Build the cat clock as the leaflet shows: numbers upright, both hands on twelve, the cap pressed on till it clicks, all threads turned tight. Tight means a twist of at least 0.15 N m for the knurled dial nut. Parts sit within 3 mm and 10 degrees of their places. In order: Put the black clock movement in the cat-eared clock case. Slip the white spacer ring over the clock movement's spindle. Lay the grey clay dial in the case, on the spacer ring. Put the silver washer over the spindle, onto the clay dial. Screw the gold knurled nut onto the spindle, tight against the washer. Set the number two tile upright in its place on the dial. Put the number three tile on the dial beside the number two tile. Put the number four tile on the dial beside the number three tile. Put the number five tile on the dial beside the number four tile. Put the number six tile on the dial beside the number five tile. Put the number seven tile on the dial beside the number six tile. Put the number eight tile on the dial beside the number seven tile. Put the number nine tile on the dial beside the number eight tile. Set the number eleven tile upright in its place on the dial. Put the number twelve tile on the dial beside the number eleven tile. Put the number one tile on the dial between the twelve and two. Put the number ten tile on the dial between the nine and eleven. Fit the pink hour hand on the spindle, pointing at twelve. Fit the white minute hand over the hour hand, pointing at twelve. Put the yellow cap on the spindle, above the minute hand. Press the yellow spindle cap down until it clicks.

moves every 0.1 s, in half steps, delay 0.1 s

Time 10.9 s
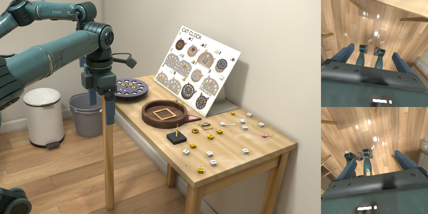C528 R467619465499600500552500415110e429568400 L442626556501600500552499415110e375583589

hold
R500496500 L500496500
R500484500e500484500 L500484500e500484500
R500466500e500466500 L500466500e500466500
R500452500e500454500 L500452500e500454500
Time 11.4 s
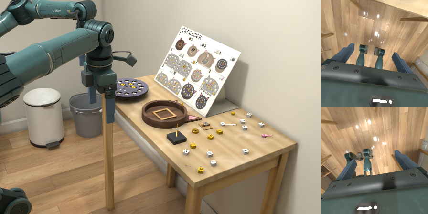C528 R467617465499600500552500415110e429567400 L442624556500600500552499415110e376582589

R500444500e498452502 L500444500e500450498
R500450500e498454502 L500450500e500454498
R500456500e498458500 L500456500e500458500
R500462500e500460500 L500462500e500460500
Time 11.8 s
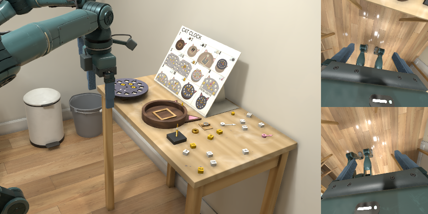C528 R467606465499600500552500415110e428557401 L441613556501600500552499415110e375572589

R500460500e500460500 L500460500e500460500
R500462500e500460500 L500462500e500462500
R500462500e500460500 L500462500e500460500
R500468500e502462498 L500468500e500462502
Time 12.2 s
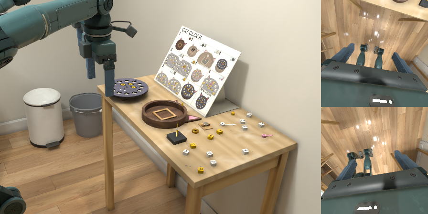C528 R467598465499600500552500415110e428549401 L442604556501600500552499415110e375564589

R500482500e504472497 L500480500e501472504
hold
hold
hold
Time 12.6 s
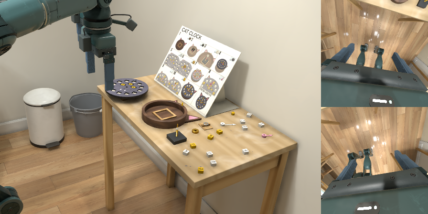C528 R467595465499600500552500415110e429543400 L442601556501600500552499415110e376558589

hold
hold
R500498500 B503500500
B509500500
B519499500
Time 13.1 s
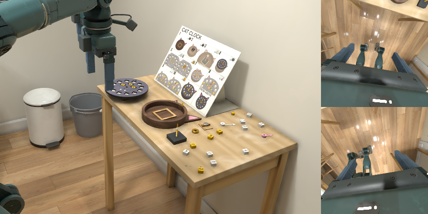C528 R467594465499600500552500415110e429543400 L442601556501600500552499415110e376558590

B529499501
B539499501
B547498501
B554498500
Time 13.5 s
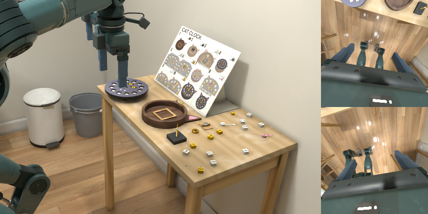C528 R476594471500600500552500415110e439543406 L451601562501600500552499415110e385558595

B560498501
B565498501
B568498501
B570497501
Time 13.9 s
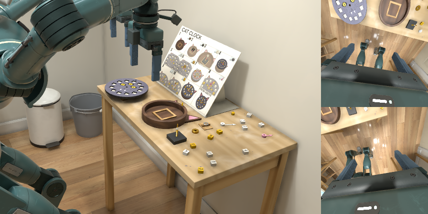C528 R498594483500600500552500415110e460543418 L473601574501600500552499415110e406558607

B570497501
B570497501
B569498501
B566498501
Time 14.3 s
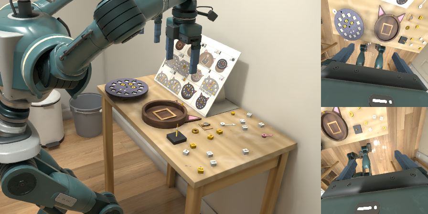C528 R524594498499600500553500415110e487543433 L498601589501600500553499415110e432558622

B561498501
B555498501
B548499500
B540499500
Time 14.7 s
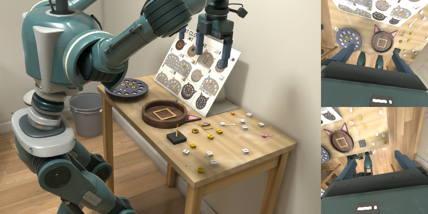C528 R547594511499600499553500415110e510543446 L521601602500600500553499415110e455558635

B531499500
B522499501
B512499501
hold
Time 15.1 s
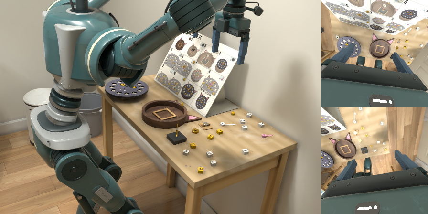C528 R559594518499600499553500415110e522543453 L533601609500600500553499415110e467558642

hold
hold
hold
hold
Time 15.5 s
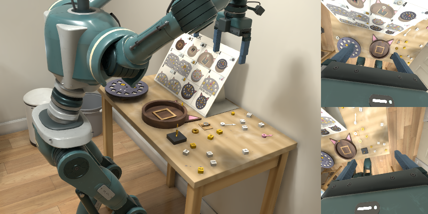C528 R560594519499600500553500415110e523543454 L534601609501600500553499415110e467558642

hold
R501500496500502500500
R504502491500504500500
R507504482502508500500
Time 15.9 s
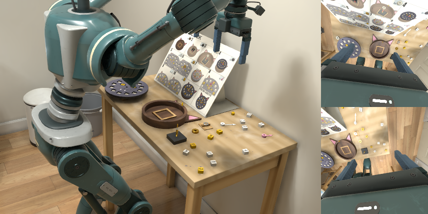C528 R560594518499600500553500415110e523543454 L534601610501600500553499415110e467558642

R507504474504510499500e488508480
R508506468504514499500e483508475
R509510464504516499500e484514471
R510516457504518499500e483522465
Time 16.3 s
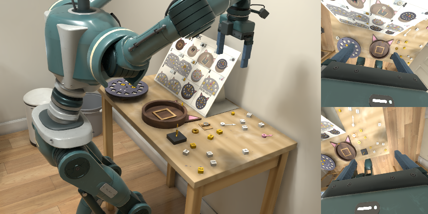C528 R562595514500600502546502411110e521545450 L534601610501600500553499415110e467558642

R509520453506520501500e482526463
R509524453508522500500e482532461
R507530454509522502500e482536459
R503538456509522504500e484542460
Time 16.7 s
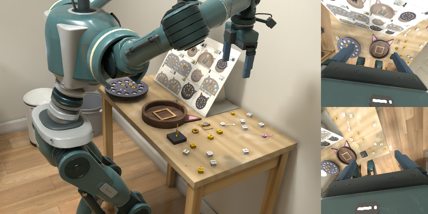C528 R564599504500600506533506406110e517551442 L534601610501600500553499415110e467558642

R501544463511520506500e486548462
R498550470512520508500
R494554479512518508500
R492560491512516510500e499564474
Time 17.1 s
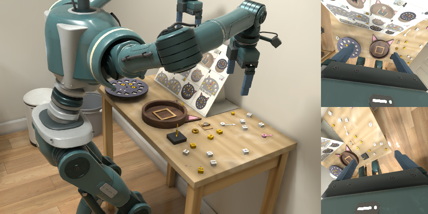C528 R564608496498599515518515403110e514561433 L534601610501600500553499415110e467558642

R489562504513512512500e506568480
R486564519513508512500e514570489
R482564534510504510500e519570494
R480562545510500510500e525568501
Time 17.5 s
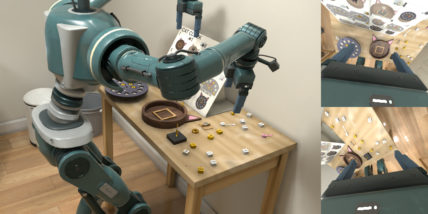C528 R561621497492597524507525403110e515575429 L534601610501600500553499415110e467558642

R478556555508496511500e535564511
R474550564508494509500e540556518
R469546571505490507500e542552524
R468540574503488505500e546542534 Le500500500
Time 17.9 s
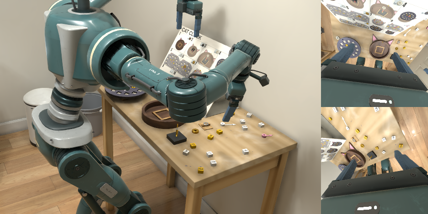C528 R557633509484594530507531405110e522589431 L534601610501600500553499415110e467558642

R466534574501484504500e551530539
R464526577498482500500e555520548
R461524571495482497500e550510547
R463520560495482495500e544502546
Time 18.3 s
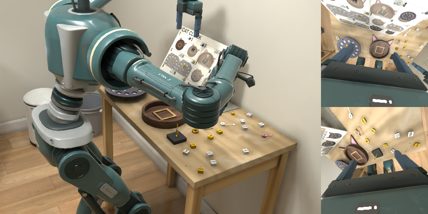C528 R549640524479593529517532407110e532596439 L534601610500600500553500415110e467558642

R466516552493482493500e542494547
R470514543490482492500e540484547
R475512536490484490500e536476546
R477510529489486488500e531470545 Le500500498
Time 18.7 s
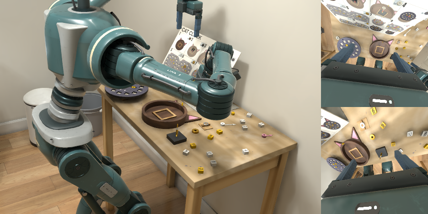C528 R542644535480596521530526408110e541595449 L534601610501600500553500415110e467558642

R482510520489486486500e524468540
R486510513487488486500e522468536
R491506508489490488500e516466538
R495506503489492488500e512468530
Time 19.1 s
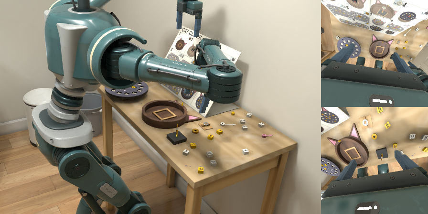C528 R538646540488599511542515410110e546588459 L534601610501600500553499415110e467558642

R496504501490492490500e510468529
R498504500492494489500
R500504498494496491500e504478520
R502502498495498493500
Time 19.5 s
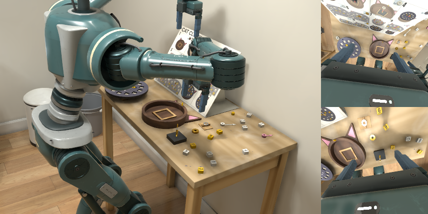C528 R537647540496600503547505412110e549582464 L534601610501600500553499415110e467558642

R502500498495498495500e502480512
hold
hold
hold
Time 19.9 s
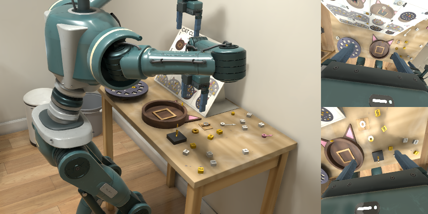C528 R537648540500600500549500413110e549578467 L534601610501600500553499415110e467558642

R486520491500500500464
R470542482
R453568469
R446582464
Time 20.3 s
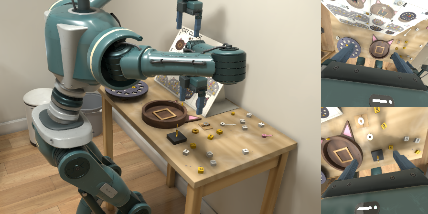C528 R534652538500600500549500413098e549580466 L534601610501600500553499415110e467558642

R453576471
R470556482
R486528493
hold
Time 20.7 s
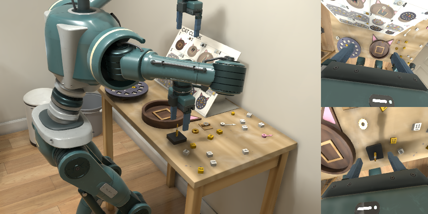C528 R525667532500600500549500413074e549588464 L534601610501600500553499415110e467558642

hold
R502500500
hold
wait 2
R500516500500498498500
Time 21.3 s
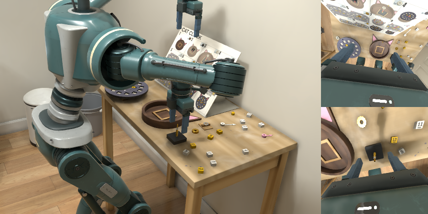C528 R525668532500600500549500413074e549588464 L534601610501600500553499415110e467558642

R500532498e505508513
R497544496500498500500
R500546498500498500500
R500540498
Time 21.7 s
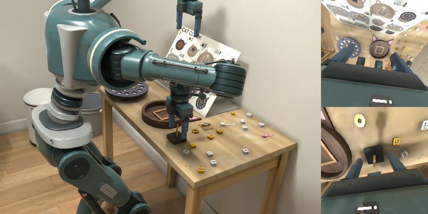C528 R524675531500600500550500414074e550590466 L534601610501600500553499415110e467558642

R500528500
R500512500
hold
R500500500
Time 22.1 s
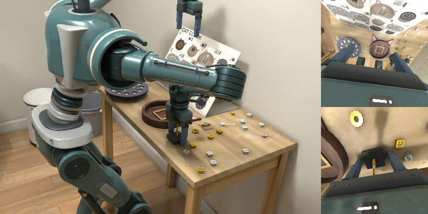C528 R524680531500600500551500414074e551593468 L534601610501600500553499415110e467558642

R500500500500500500474
hold
hold
hold
hold
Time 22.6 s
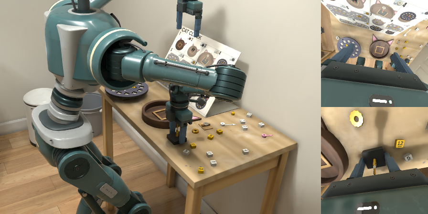C528 R524680531500600500551500414056e551593468 L534601610501600500553499415110e467558642

hold
R500500500500500500492
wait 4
R498476502 L485516509500498500460
R496450511 L468536523500494500460
R490430541500498500500 L447558539500486500460
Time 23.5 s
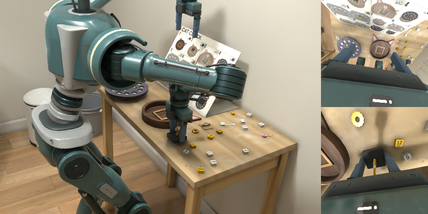C528 R524676532500600500551500414055e551593467 L532603611500600500554500416101e467558643

R480430573 L432574548500480500460
R473458601500498500500e528474621 L425584554500476500460
R469490618500498500500 L424586556498474500463
R468510625500498500500 L422586557498470500500
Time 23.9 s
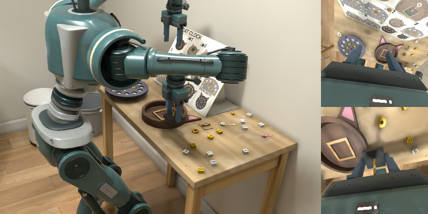C528 R520665548501600500552499414055e554587482 L518619621501600500566499425065e454564656

R470516616 L421586555500468502500
R475514591 L423584554500468502500
R484510562 L423584554500468502500e416536531
R494506532 L422586557500466500500e415536523
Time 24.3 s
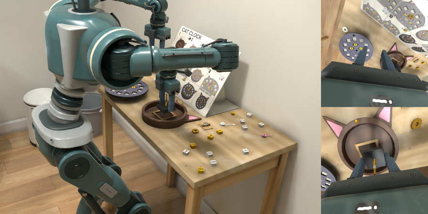C528 R514668570500600499552499415055e554589509 L501637633500600500581500442041e438573666

L423584554500468500500
R500500500 L423584554500470500500
R500500498500498500500 L423584554500472500500
L423584554500474502500
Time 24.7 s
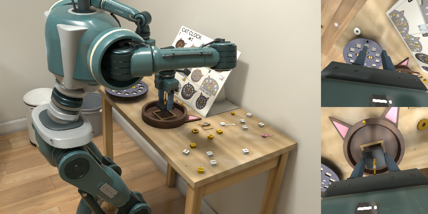C528 R513669572500600500552500415055e554590513 L485655644501600500593499462041e419582670

L429578551500480502500
L445562540500486500500
L463542528500492500500
L482520514502496500500
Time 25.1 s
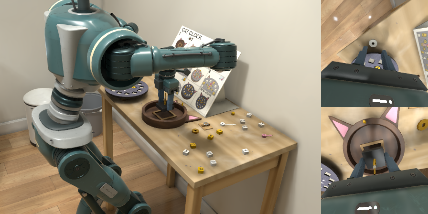C528 R513669572500600500553500415055e554590513 L471670653500600499597500475041e404589669

hold
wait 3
L500500500
hold
hold
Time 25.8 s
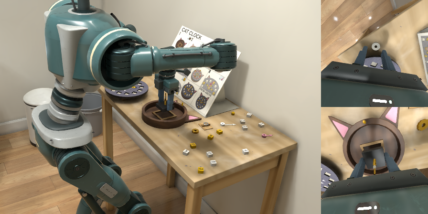C528 R513669572500600500553500415055e554590513 L470672654500600500597500476041e401590668

R500514502 L504520499
R498528502 L506540501498500500500
R498536502 L506542501e524504505
R500532502500498502500 L502532500
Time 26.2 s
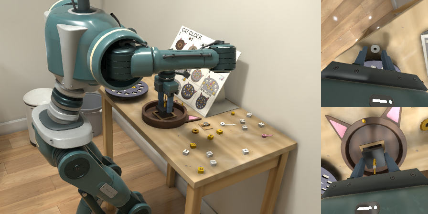C528 R513672572500600500553500415055e554592513 L471677655500600500597500476041e404591669

R500524500 L500516500
R500514500500500500500 L500506500
R500508500
hold
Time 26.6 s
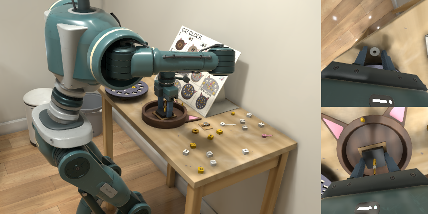C528 R513677573500600500554500416055e553595514 L471680654500600500597500476041e406592669

hold
L500500500500500500479
hold
hold
hold
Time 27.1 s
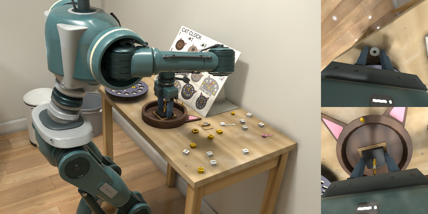C528 R513677573500600500554500416055e553595514 L471680654500600500597500476031e406592669

hold
hold
L500500500500500500491
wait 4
R500500500500500500514
hold
hold
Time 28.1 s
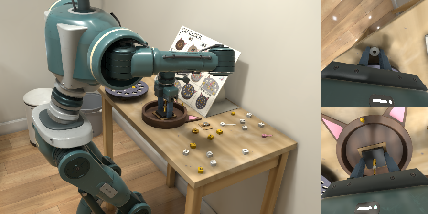C528 R513677573500600500553500415058e553595514 L471680654500600500597500476027e406592669

hold
R500488500 L500486500
R500468500 L500462500
R501442496 L502430498
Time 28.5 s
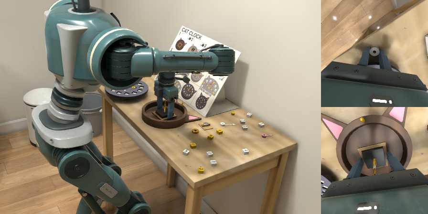C528 R513676573500600500553500415069e553595514 L471679654500600499597500476027e405591669

R507416484e505444473 L505398493e485490495
R520408465 L518400468
R534416444 L537432431e550466506
R546440423 L556464401
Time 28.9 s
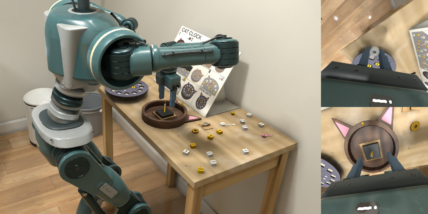C528 R515661569500600500553500415069e554585508 L472661652500600499597500476027e402589668

R555466407 L563486389
R558486401 L565498385500500500500
R560496400500500500500 L565500385e637484481
R561500400 L565500385e636486468
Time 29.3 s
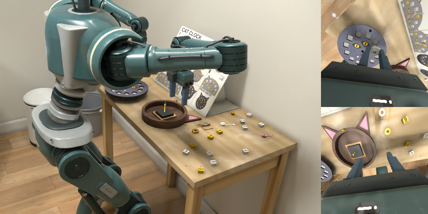C528 R526652551500600500553500415069e554581482 L485657630500600500597500476027e425583669

R561500398 L565498385e634492455
R560506402 L564500383e626498446
R555520409 L565500385e623502430
R545528428 L565500387e611504425
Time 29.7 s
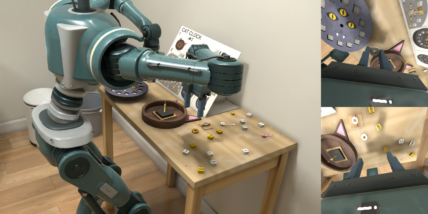C528 R539652530500600500553500415069e545584456 L499657606500600500597500476027e454581661

R528534456 L563498389e600508419
R513530481 L552500404e579508425
L541498429
R500504498 L524500458
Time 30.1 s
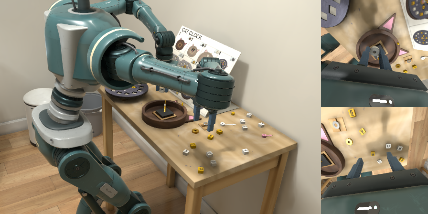C528 R546659520500600500553500415069e538588446 L512656583500600500597500476027e475582644

L511500482
hold
hold
hold
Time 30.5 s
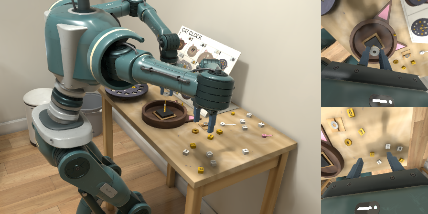C528 R546659519500600500553500415069e538588446 L516656577500600500597500476027e479583640

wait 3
L496504493500500502500
L494510483
L494514479
L496516482
